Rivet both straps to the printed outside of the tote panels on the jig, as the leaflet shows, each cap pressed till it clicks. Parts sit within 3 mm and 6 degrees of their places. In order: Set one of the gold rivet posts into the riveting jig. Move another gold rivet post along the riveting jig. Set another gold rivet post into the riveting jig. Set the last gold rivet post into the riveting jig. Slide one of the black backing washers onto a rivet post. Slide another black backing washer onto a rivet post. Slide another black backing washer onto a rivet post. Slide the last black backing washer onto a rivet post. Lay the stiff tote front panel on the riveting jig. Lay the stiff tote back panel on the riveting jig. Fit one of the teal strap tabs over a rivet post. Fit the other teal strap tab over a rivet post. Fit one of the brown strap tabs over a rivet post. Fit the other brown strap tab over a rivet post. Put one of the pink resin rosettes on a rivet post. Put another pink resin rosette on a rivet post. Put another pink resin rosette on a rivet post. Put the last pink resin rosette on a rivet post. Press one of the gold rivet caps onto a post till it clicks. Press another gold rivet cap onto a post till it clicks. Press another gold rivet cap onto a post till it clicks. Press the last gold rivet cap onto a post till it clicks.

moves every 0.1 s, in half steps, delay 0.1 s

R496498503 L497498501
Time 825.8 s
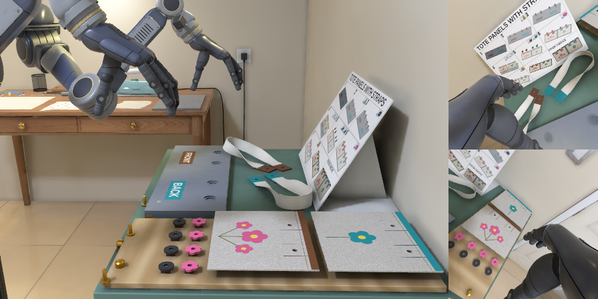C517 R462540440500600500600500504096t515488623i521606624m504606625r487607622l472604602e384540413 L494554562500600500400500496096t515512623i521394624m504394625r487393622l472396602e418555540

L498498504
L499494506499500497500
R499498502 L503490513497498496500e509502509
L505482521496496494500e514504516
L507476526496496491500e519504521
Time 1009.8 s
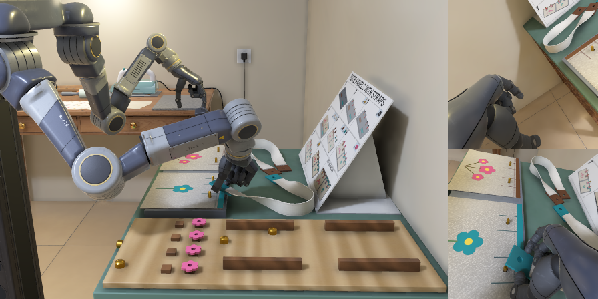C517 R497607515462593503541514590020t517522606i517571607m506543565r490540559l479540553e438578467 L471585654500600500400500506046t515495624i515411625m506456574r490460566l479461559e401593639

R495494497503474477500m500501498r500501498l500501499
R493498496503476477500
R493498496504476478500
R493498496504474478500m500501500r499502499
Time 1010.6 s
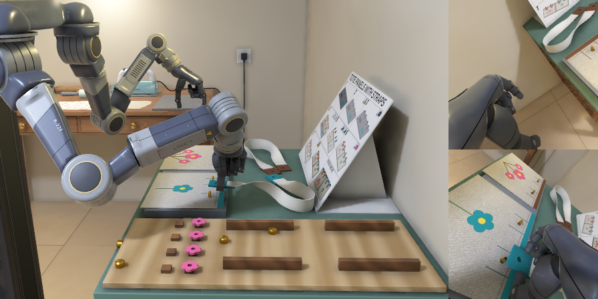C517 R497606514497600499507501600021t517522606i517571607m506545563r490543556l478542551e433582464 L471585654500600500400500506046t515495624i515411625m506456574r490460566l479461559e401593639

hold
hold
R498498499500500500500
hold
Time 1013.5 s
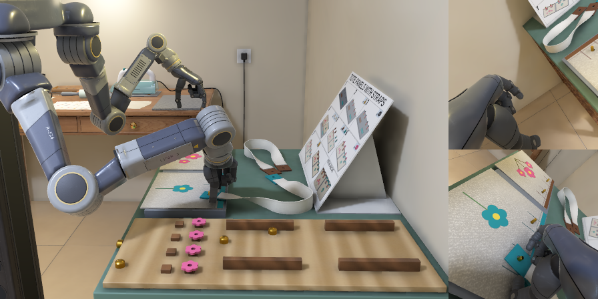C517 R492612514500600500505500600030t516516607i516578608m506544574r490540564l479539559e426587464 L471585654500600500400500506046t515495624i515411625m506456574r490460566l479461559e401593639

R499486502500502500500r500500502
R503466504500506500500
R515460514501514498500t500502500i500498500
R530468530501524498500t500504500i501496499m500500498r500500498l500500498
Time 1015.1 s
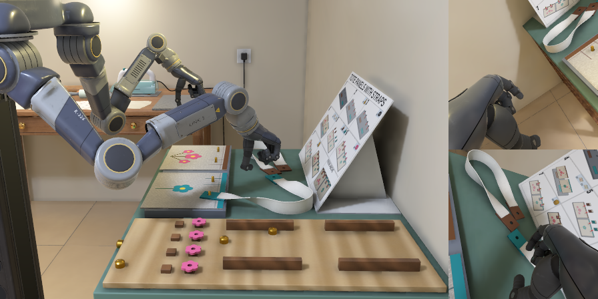C517 R522604543500600500577500563028t516517607i516577608m506544574r490540566l478539560e443578480 L471585654500600500400500506046t515495624i515411625m506456574r490460566l479461559e401593639

R540506540501534498500
R541512538501534498500
R534522530499528497500
R519532516499518497500
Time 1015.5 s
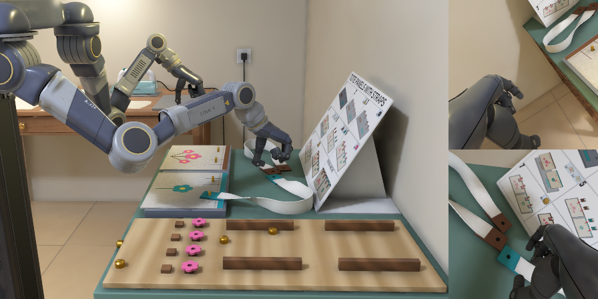C517 R532606552500600500591500542028t516517607i516577608m506544574r490540566l478539560e449573490 L471585654500600500400500506046t515495624i515411625m506456574r490460566l479461559e401593639

R506530505
R500516500500502500500
hold
hold
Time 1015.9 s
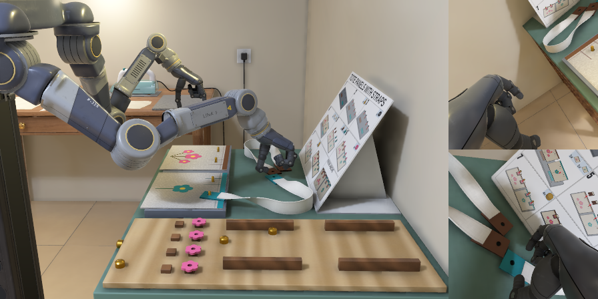C517 R534612554500600500593500536028t516517607i516577608m506544574r490540566l478539560e450573494 L471585654500600500400500506046t515495624i515411625m506456574r490460566l479461559e401593639

hold
R498512499
R498524499
R498528499
R499522497
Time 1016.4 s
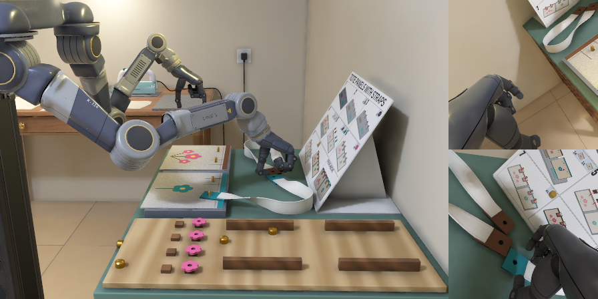C517 R534615554500600500593500536028t516517607i516577608m506544574r490540566l478539560e449573494 L471585654500600500400500506046t515495624i515411625m506456574r490460566l479461559e401593639

R497512496
hold
hold
Rt500505500i500496500
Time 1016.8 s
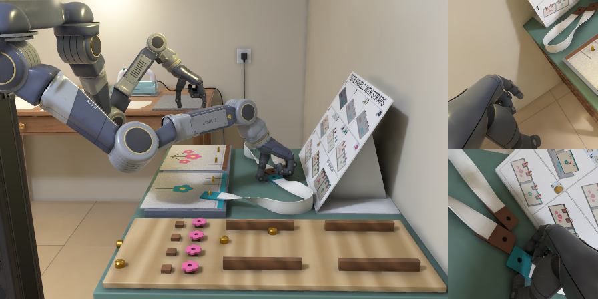C517 R534618554500600500593500536028t516517607i516577607m506544574r490540566l478539560e449574495 L471585654500600500400500506046t515495624i515411625m506456574r490460566l479461559e401593639

R498500499t501505500i501495500
Ri501495500
Rt500502500i500495501
Rt499500500i499500500
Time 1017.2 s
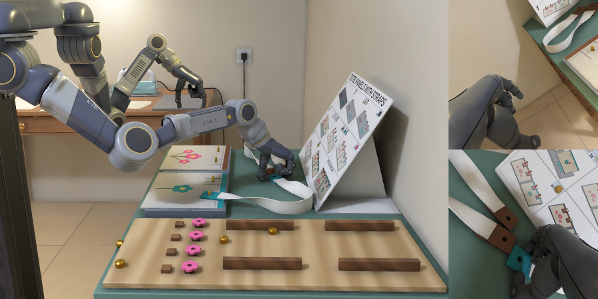C517 R534618554500600500593500536021t517522607i517571608m506544574r490540566l478539560e449574495 L471585654500600500400500506046t515495624i515411625m506456574r490460566l479461559e401593639

Rt499499499i500499499m500500499r500500499
Rt500501499i500497499m500500497r500500497l501500497
hold
Rt501504499i501496499m500500497r500500497
Ri501496499m500500497r500500497l500500498
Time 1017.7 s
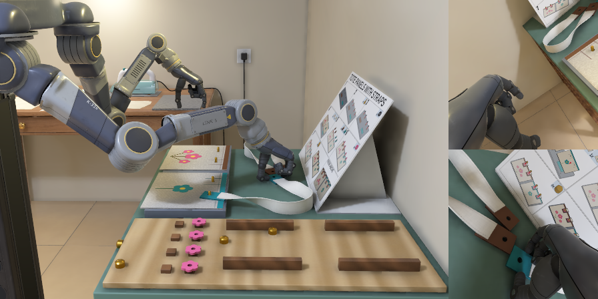C517 R534618554500600500593500536021t516522606i517571607m506544572r490540564l479539557e449574495 L471585654500600500400500506046t515495624i515411625m506456574r490460566l479461559e401593639

Ri501495499m500500497r500500497l500500498
R498494499t500504499m500500497r500500497l500501498
R498474499m500500497r500500497l501501498
R495450497501496498500
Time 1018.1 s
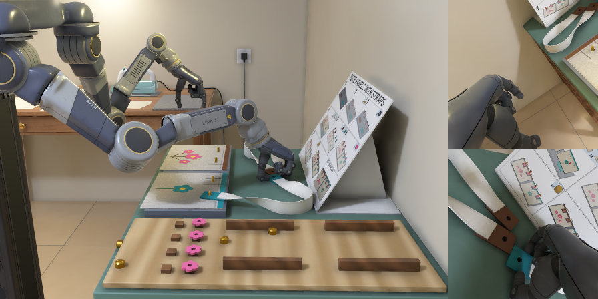C517 R534618554500600500593500536020t517522606i517571608m506544568r490540560l479539555e449574495 L471585654500600500400500506046t515495624i515411625m506456574r490460566l479461559e401593639

R482436491501486498500m500500497r500501498l500501498
R470436485500474500500e504494466
R462456483500468500500
R459478484502464501500m500501498r499501499l500501498
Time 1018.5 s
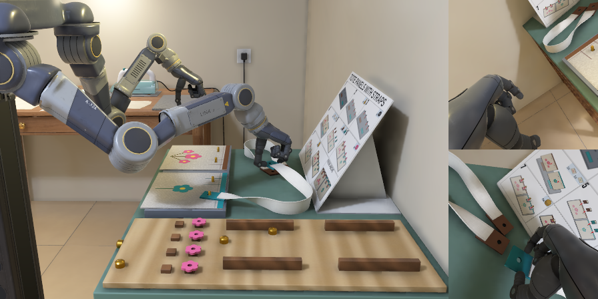C517 R530606553501600500589499546020t517522607i517571608m506544565r490541558l479541552e449573490 L471585654500600500400500506046t515495624i515411625m506456574r490460566l479461559e401593639

R459492484501464503500
R460498482499464502500
R460500482500464500500r500501499
R457498483500464500500
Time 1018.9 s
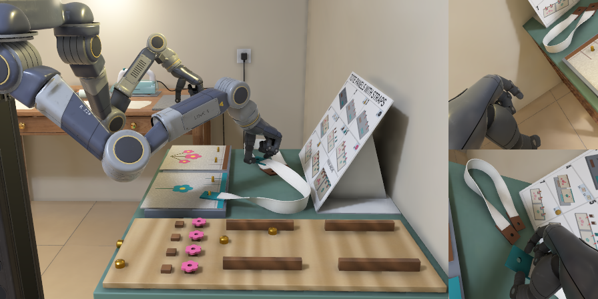C517 R522603549501600500573500569021t517522607i517571608m506545563r490541557l478542551e446576483 L471585654500600500400500506046t515495624i515411625m506456574r490460566l479461559e401593639

R457498483500464500500
R459500484501464503500
R460500482501464503500
R460498482500464500500
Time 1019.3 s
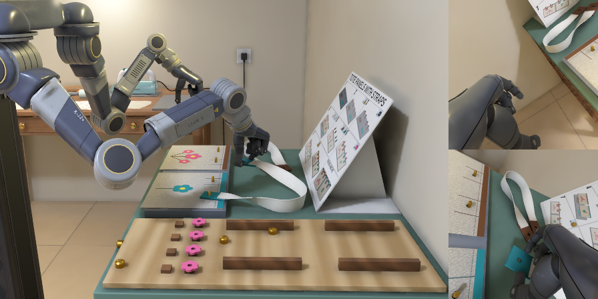C517 R513603545500600500551500586021t517522607i517571608m506545563r490542556l478542551e443579479 L471585654500600500400500506046t515495624i515411625m506456574r490460566l479461559e401593639

R460498482500464500500
R459500484500464500500
R459502484499466502500
R462506483499468502500e496498487
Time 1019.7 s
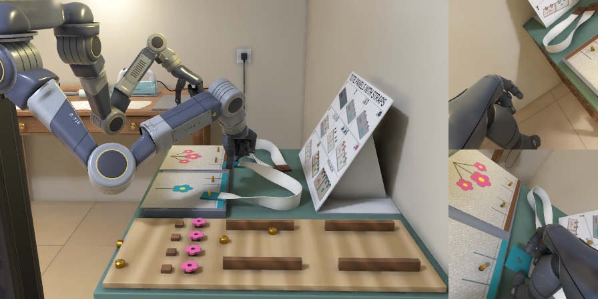C517 R504603542501600500525500597021t517522607i517571608m506545563r490542556l478542551e441580476 L471585654500600500400500506046t515495624i515411625m506456574r490460566l479461559e401593639

R471512486502476501500e495500488
R481518493502484501500
R491514496
hold
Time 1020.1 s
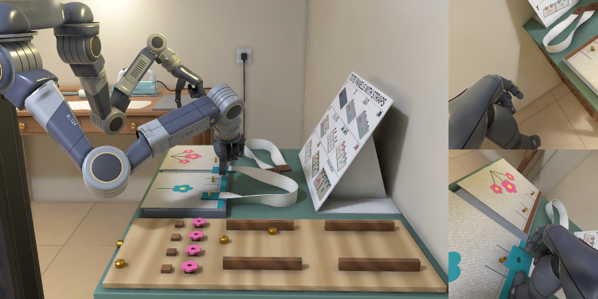C517 R498606539500600501506499600021t517522607i517571608m506545563r490542556l478542551e439581474 L471585654500600500400500506046t515495624i515411625m506456574r490460566l479461559e401593639

hold
hold
R482502500
R469504500
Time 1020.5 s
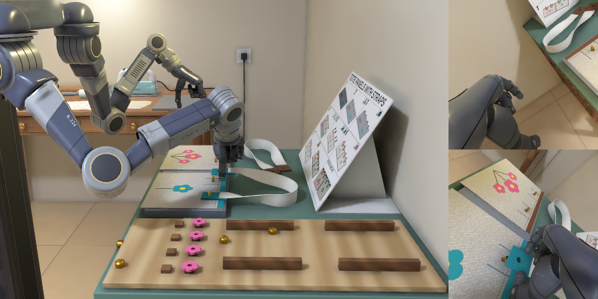C517 R497606539500600500505500600021t517522607i517571608m506545563r490542556l478542551e439581474 L471585654500600500400500506046t515495624i515411625m506456574r490460566l479461559e401593639

R477506497
R492508498
R498510499
R498512499
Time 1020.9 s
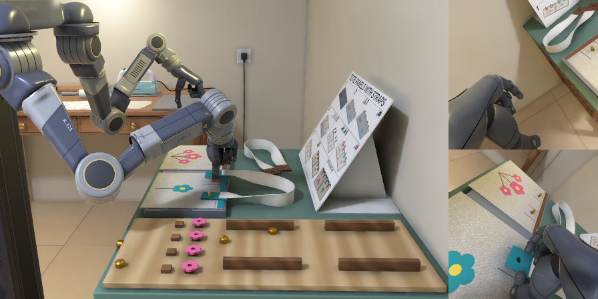C517 R493608539500600500506500600021t517522607i517571608m506545563r490542556l478542551e436584473 L471585654500600500400500506046t515495624i515411625m506456574r490460566l479461559e401593639

R498512499
R498512499
R496510498
R496508498t500503499r500501500
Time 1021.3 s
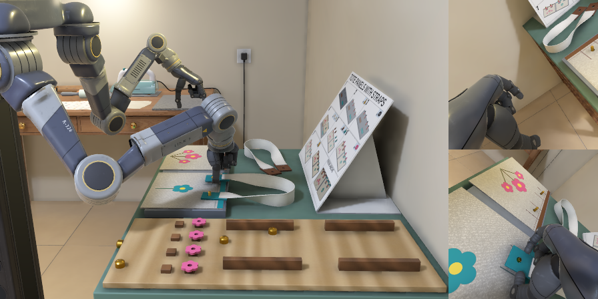C517 R493611539500600500505500600021t517522607i517571608m506545563r490542556l478542551e435585473 L471585654500600500400500506046t515495624i515411625m506456574r490460566l479461559e401593639

Rt500501500i500498500
Rt500499500i500501500r500499500
Rt500498500i500502500r500499500
Rt499496500i499504500
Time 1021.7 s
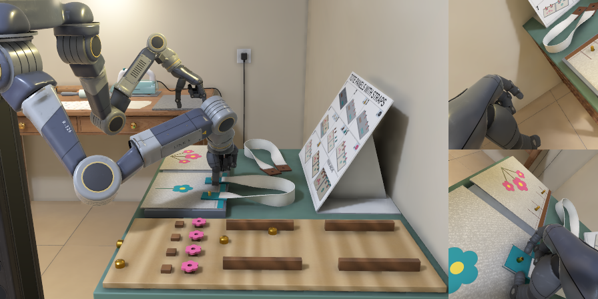C517 R493612539500600500505500600021t517522607i517571608m506545563r490542556l478542551e434585474 L471585654500600500400500506046t515495624i515411625m506456574r490460566l479461559e401593639

Rt499494501i499507500m500499503r500499502l500499501
Rt499496500m500499506r500497503l500498505
Rm500500506r500499506l500499504
Rm500500506l501498504
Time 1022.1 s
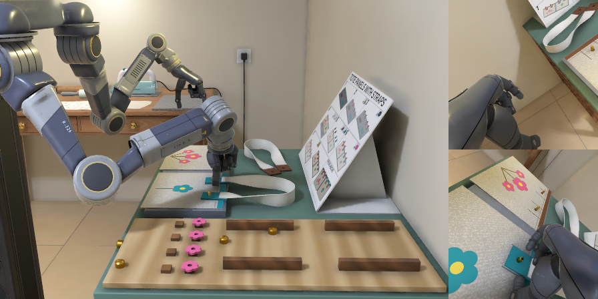C517 R493612539500600500505500600030t516516607i516578608m506544567r490540559l478540554e434585473 L471585654500600500400500506046t515495624i515411625m506456574r490460566l479461559e401593639

Rm500500505r500500503l501499504
Rm500500504r500500502l501499504
Rr500500502
Rr500500502
